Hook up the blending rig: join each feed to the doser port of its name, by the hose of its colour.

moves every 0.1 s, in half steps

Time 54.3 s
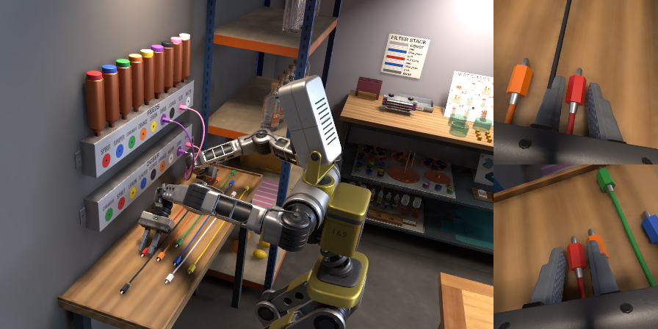C528 R489753703531563571592499460025e538693673 L441757567477565428405499530024e485689551

R501528506497498503475 L498502502500500500476
hold
hold
R503528507495500503500
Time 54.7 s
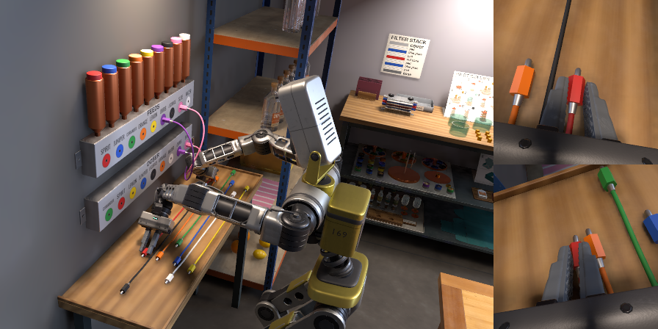C528 R488753703530563571592501461000e538693673 L441757567477566428405499530017e485689551

hold
hold
hold
hold
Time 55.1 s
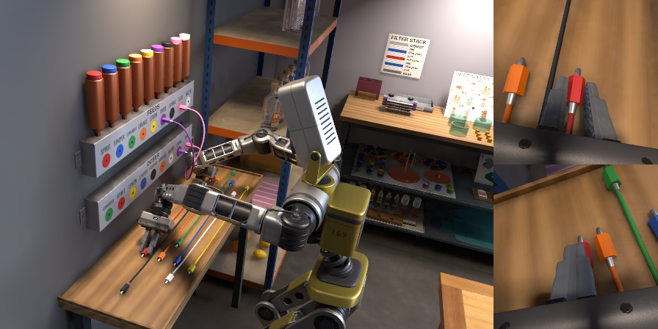C528 R487753704529564571592502461000e538693673 L441757567477566428405499530017e485689551

L497502503
L497502505
hold
hold
hold
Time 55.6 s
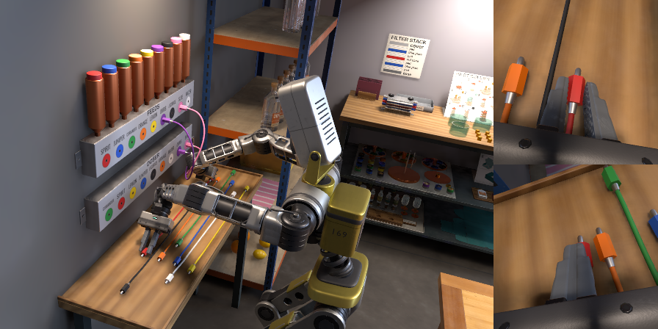C528 R487753704529564571592502461000e538693673 L441757567477565428405499530017e485689551

R510530500495502497524
hold
R508530500
hold
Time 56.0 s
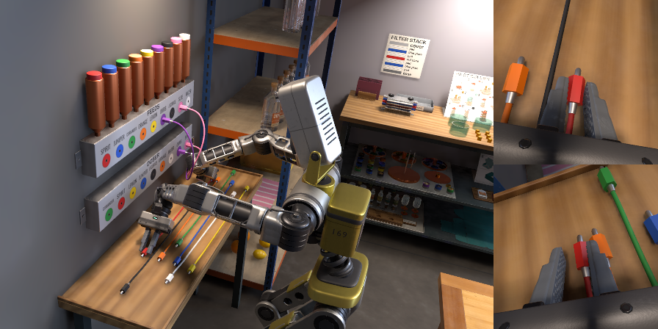C528 R488754703531564571592500460024e538693673 L441757568477565428405499530017e485689551

hold
R502518502
R502508502
R502492502499498506500
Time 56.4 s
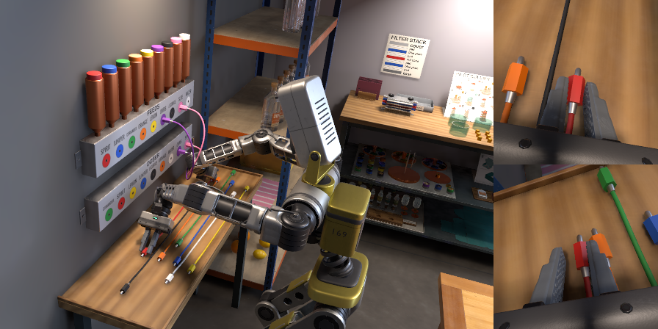C528 R488754703531564570592499460024e538693674 L441757568477565428405499530017e485689551

R502474498502500511500
R502472492508500520500
R501486486512500529500
R503498486514502532500
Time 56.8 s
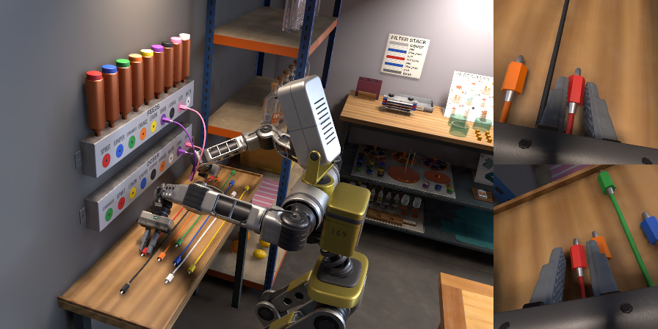C528 R489750702521564574591514461024e542689678 L441757568477565428405499530017e485689551

R503500486512502531500e519490516
R503500484512500531500e515488514
R503500484512500529500e517496514
R505502487511500525500e514502511
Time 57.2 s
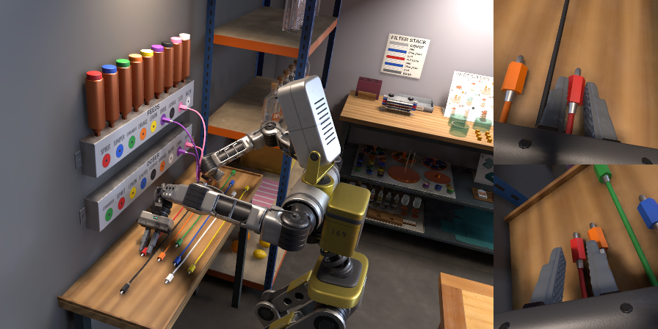C528 R490749699507560579585538463024e546688682 L441757568477565428405499530017e485689551

R502502490510500521500
R502500492507502514500
R501500496504502509500
R500500498
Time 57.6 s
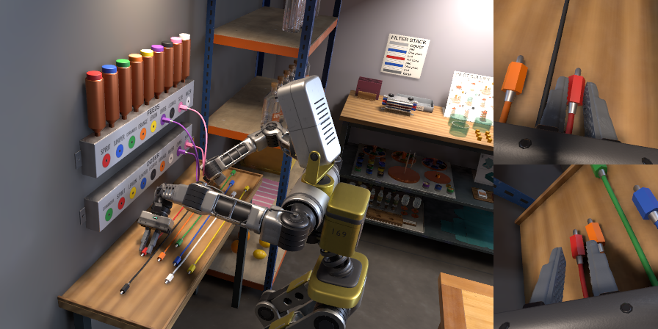C528 R490749697501557582579550465024e547688683 L441757568477565428405499530017e485689551

hold
hold
R500502502499500496500
R499504506496500491500
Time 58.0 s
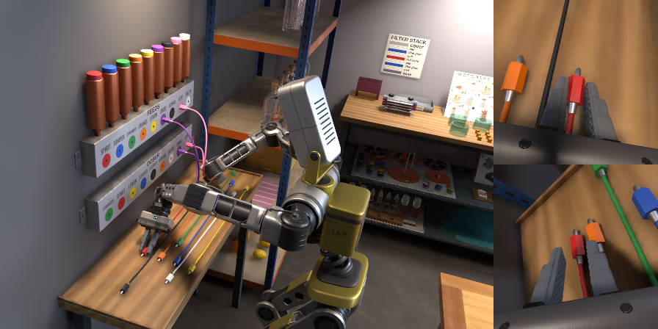C528 R490749697501557582580549465024e547688683 L441757568477565428405499530017e485689551

R497506512493500486500
R496510518492500480500
R495512521490500473500
R497514524486500468500
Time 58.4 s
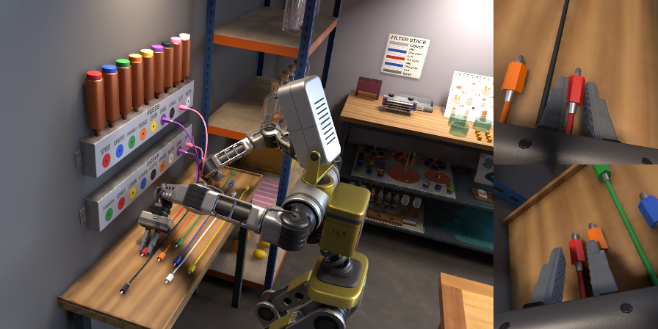C528 R490751701510561579586535462024e546689681 L441757568477565428405499530017e485689551

R495518521485500468500
R497522516485500468500
R497526512486500470500
R502530511489500475500
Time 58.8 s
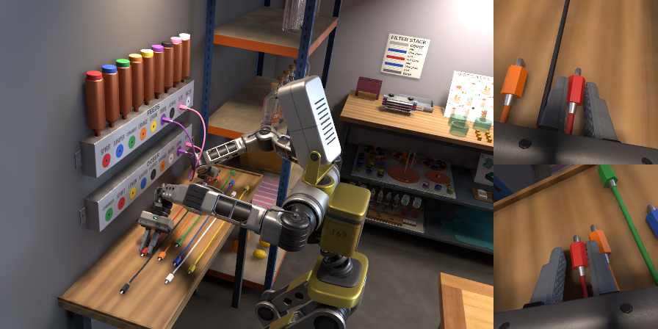C528 R488753703525565572591510460024e540691676 L441757568477566428405499530017e485689551

R504530509494500482500
R507530508496500489477
hold
R508526508498500500500
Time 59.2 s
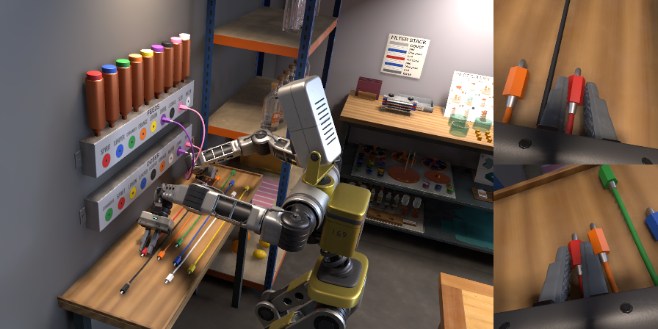C528 R488754703531564570592500460012e537693673 L441757568477565428405499530017e485689551

hold
hold
hold
hold
R506522510496502499513
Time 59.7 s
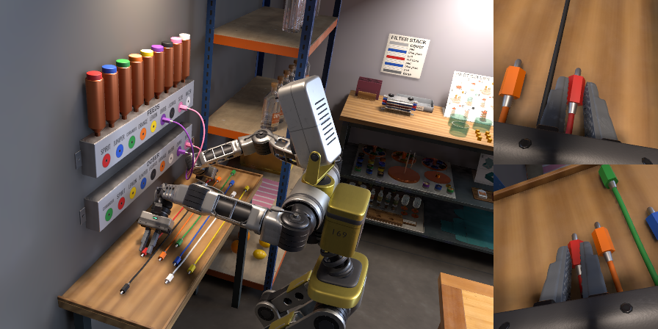C528 R488754703530564570592501460011e538693673 L441757568477566428405499530017e485689551

hold
hold
hold
R498494498
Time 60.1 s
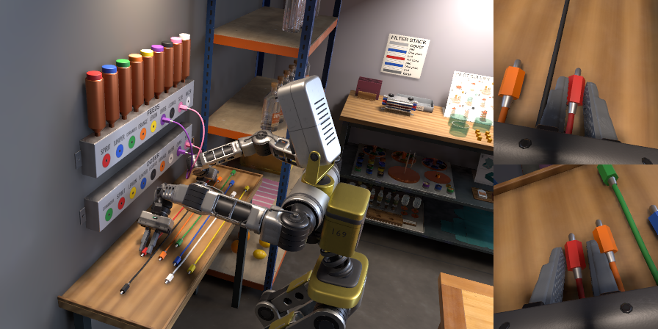C528 R489757704531565569591500459024e538694674 L441757568477565428405499530017e485689551

R500488500
R500478500502500502500
R500464498503500505500
R501466494506500511500
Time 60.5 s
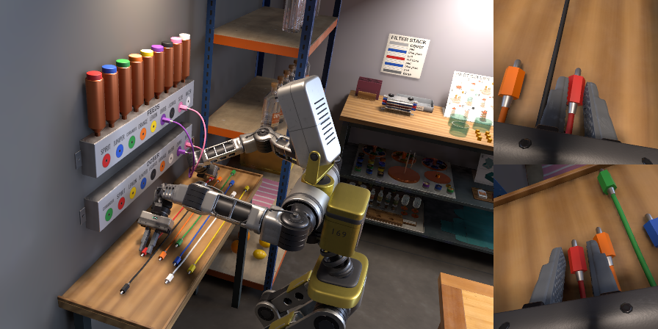C528 R489751704529565570591503460024e539692675 L441757568477565428405499530017e485689551

R503480488509500523500e518476518 Le498500500
R503494486512502529500
R503498484514502532500
R503500484512500531500
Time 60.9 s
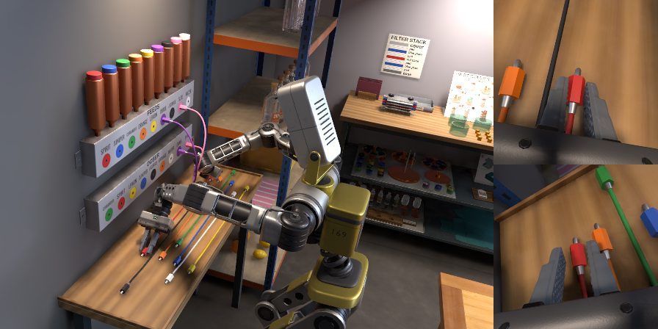C528 R489750701515563576588527461024e544688679 L441757568477565428405499530017e485689551

R503500484512500529500
R503500486512502527500
R503502488511502523500
R502502490507500516500
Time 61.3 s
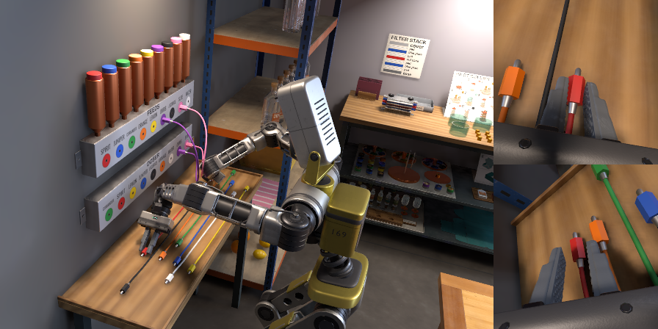C528 R490750698504558581581546463024e547688682 L441757568477565428405499530017e485689551

R501500494504500511500
R500500498503500507500
hold
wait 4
R498500498
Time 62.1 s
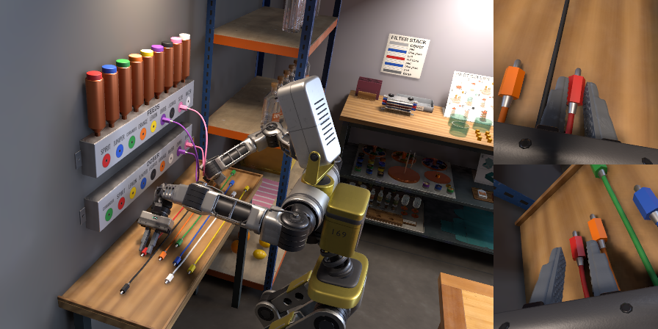C528 R490750698502557582579550464024e548689683 L441757568477565428405499530017e485689551

hold
hold
hold
R499502504499500496500
R499504506498498491500
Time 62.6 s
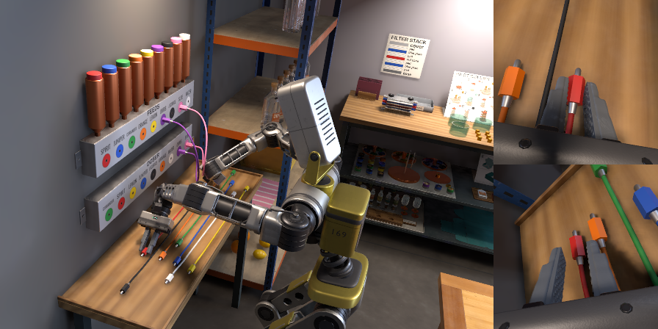C528 R490750698502557582580549464024e547689682 L441757568477565428405499530017e485689551

R497506512495498487500
R497510516492498480500
R496512520488498473500
R495514523484498470500
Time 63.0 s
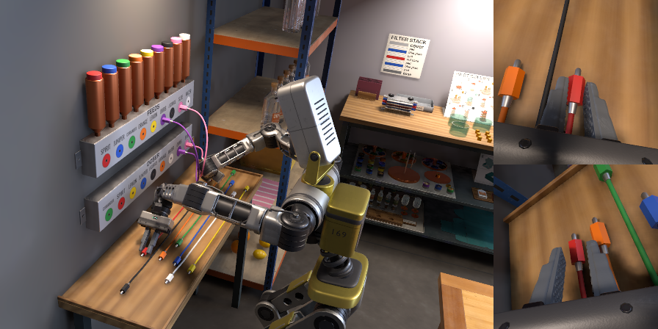C528 R490752701510561579586534463024e546689681 L441757568477565428405499530017e485689551

R494516519485498468500e478504481
R495520513486498468500
R497518505488498471500
R497516503491500476500
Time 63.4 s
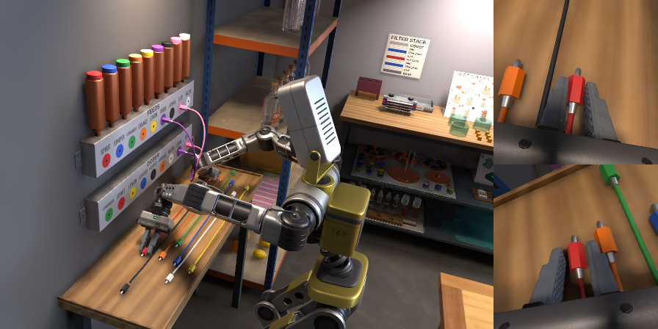C528 R489755704523565572592510462024e541691677 L441757568477565428405499530017e485689551

R498512502494500482500
R498508500496500489500
hold
hold
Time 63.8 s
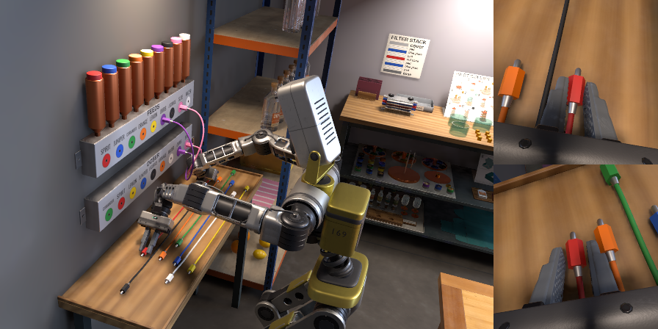C528 R488757704529565570592500461024e538694674 L441757568477565428405499530017e485689551

hold
R500502502500500500476
hold
hold
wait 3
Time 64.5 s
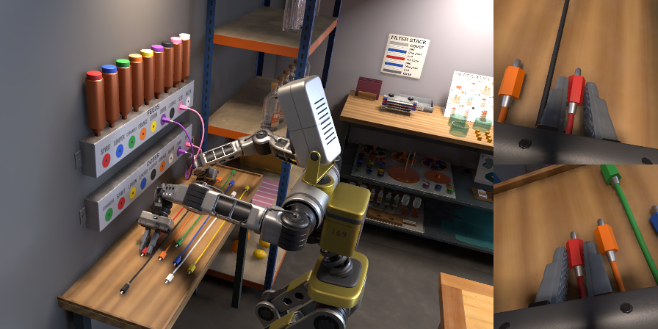C528 R488757704529565570592500462017e538694674 L441757568477565428405499530017e485689551

R500498500501500504500 L500500500
R500496500502500509500 L500496500
R502492500505500515500 L500490500
R504486499510502521500 L500482500
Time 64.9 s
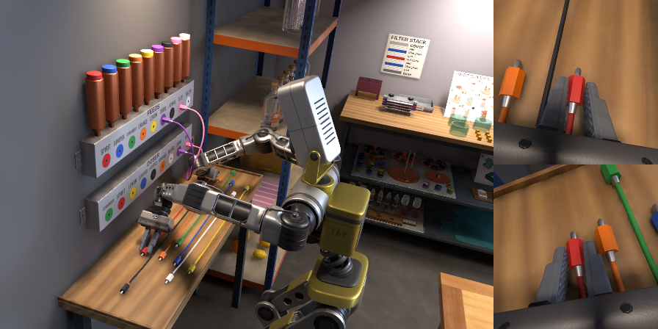C528 R488756704525565571592507462017e540692676 L441756568477566428405499530017e485688551

R505482497512502527500 L500478500
R505482497513500534500 L500476500
R507482497515500536500 L500472500
R513480497515502536500e530482523 L502468498500502500500
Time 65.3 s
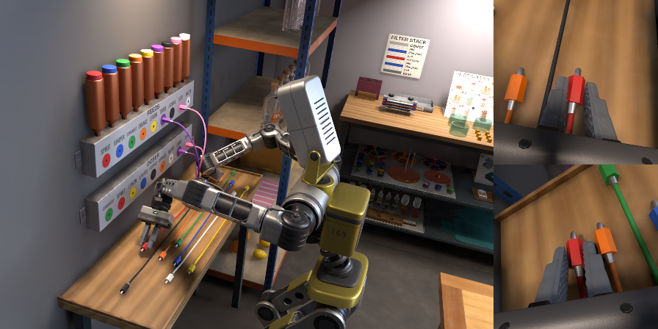C528 R490752704510562578587532464017e547689682 L441751568477565428405499530017e485685550

R526482491513502534500 L509458498502506500500
R546484486512500529500 L515446499504510501500
R573492475508500520500 L521436498506514501500
R591498467502502511500 L525432499508518502500e504430456
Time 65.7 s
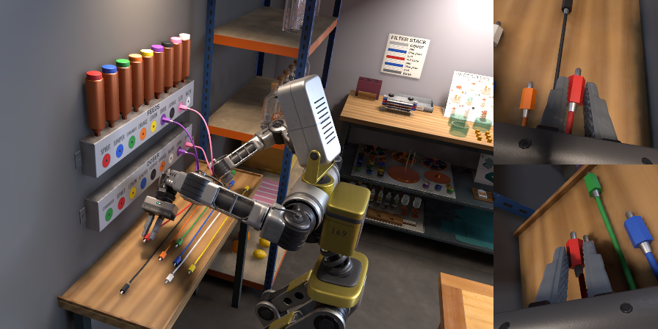C528 R499749700497556583578553467017e556687688 L444740568471567432407498537017e484674544

R601500461497502503500e551496528 L523434499508522500500e508432455
R601500459495504497500e546496522 L521438498509522496500e508442453
R597502452491504494500e537500516 L517440498511524494500e509448449
R593504443492504492500 L513440497511528494500
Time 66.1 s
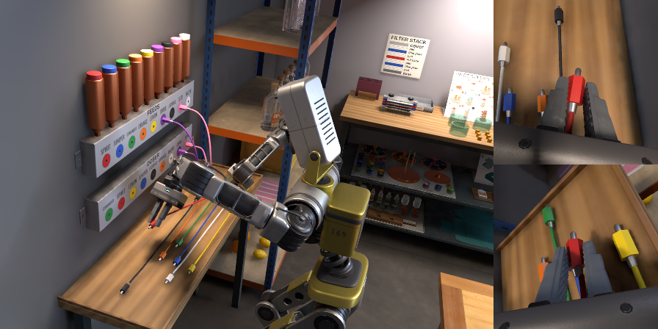C528 R520749691498559581577552464017e567686694 L448726568461573443415496553017e485661533

R578504427492502488500 L510436494510530492500
R556504412493498486500e459500483 L505434489508532492500
R526504401495492487500e418482462 L499438485508534492500
R500500396496486489500e395474438 L498440483508532492500
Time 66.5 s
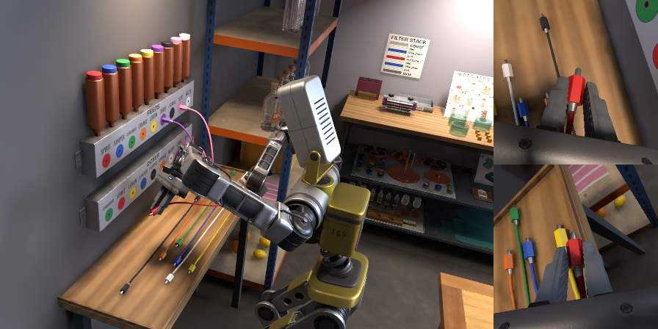C528 R532750673500563578581545463017e559686690 L450712566454579459430496571017e488653519

R479498393496480491500e389466418 L498444483506530493500
R468494395495474495500e399452408 L498448483503530495500
R459488399494468499500e416440400 L496454483501528496500
R454482402493464503500e435430396 L494456482501526496500
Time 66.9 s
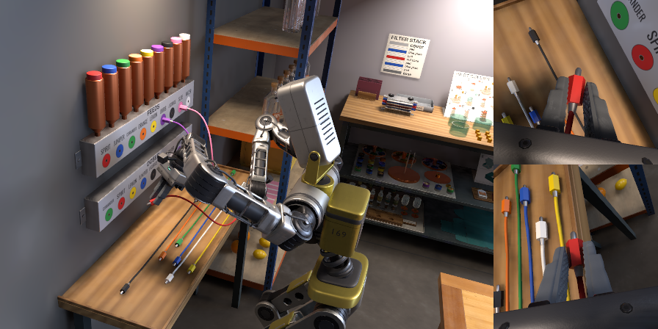C528 R526748650488565575589541478017e538676671 L449701562450582472447496585017e492649507

R451480407493464505500e454426400 L493458484500524498500
R448478413495462505500e471446420 L495460485500524500500
R443474416495462505500e482470443 L495462487498524502500
R438472417495462505500e489480457 L495464487498524502500
